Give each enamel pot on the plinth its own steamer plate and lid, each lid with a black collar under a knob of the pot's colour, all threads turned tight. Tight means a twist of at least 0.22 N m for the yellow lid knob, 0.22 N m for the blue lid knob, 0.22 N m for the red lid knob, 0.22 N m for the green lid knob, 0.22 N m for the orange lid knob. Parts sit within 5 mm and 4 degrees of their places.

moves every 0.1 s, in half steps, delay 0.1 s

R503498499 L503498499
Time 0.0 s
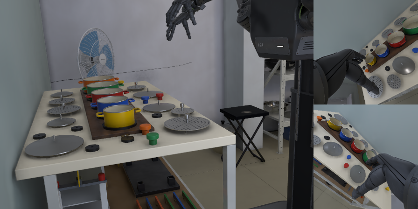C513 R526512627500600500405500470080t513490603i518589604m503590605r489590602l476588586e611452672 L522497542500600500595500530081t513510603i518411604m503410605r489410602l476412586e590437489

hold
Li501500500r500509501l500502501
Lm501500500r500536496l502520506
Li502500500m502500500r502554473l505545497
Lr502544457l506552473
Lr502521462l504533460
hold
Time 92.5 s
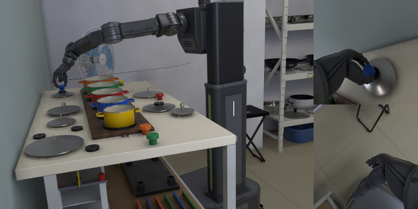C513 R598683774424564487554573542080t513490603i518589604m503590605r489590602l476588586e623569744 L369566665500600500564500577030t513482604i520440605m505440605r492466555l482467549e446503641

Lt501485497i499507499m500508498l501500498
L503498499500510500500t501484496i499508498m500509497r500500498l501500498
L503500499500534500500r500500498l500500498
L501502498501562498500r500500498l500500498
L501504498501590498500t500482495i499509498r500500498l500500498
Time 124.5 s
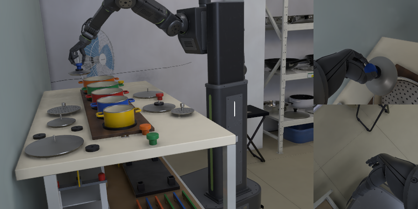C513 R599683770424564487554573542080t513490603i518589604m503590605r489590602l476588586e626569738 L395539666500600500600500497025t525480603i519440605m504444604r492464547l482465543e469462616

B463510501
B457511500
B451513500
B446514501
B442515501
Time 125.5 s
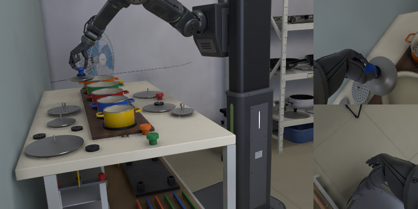C513 R613683716424564486553573543080t513490603i518589604m503590605r489590602l476588586e640569686 L410539611500600500600500497025t525480603i519440605m504444604r492464547l482465543e484462563

B432518501
B433518500
Lt499477493 B436517500
B439516501
B443515501
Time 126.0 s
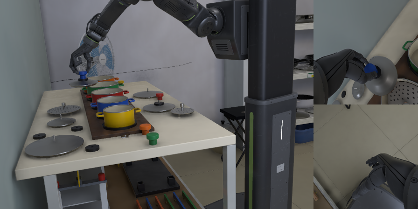C513 R623683679424564486553573543080t513490603i518589604m503590605r489590602l476588586e650569650 L420539573500600500600500498025t526480603i519440605m504445604r492464547l482465543e494462526

B447514501
B452513501
B458511501
Lt495477493 B465509500
B472507500
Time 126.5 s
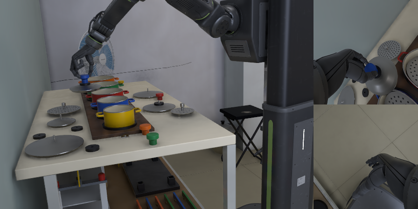C513 R631683649424564486553573543080t513490603i518589604m503590605r489590602l476588586e659569619 L429538543500600500600500498024t527480603i519440605m504445604r492464547l482465543e503462495

B479506500
B487504500
hold
hold
hold
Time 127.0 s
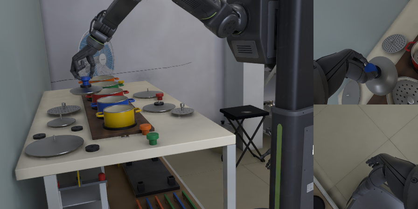C513 R634683641424564486553573543080t513490603i518589604m503590605r489590602l476588586e660569612 L431538535500600500600500498024t527480604i519440605m504445604r492464547l482465543e505462488

hold
hold
hold
Lt494477493
hold
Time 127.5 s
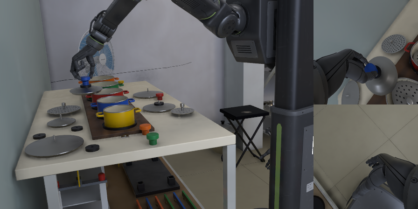C513 R633683642424564486553573543080t513490603i518589604m503590605r489590602l476588586e660569613 L431539536500600500600500498024t527480604i519440605m504445604r492464547l482465543e505462489

hold
hold
L515482501
L528472505500502500500i500514497
L559474512500506500500
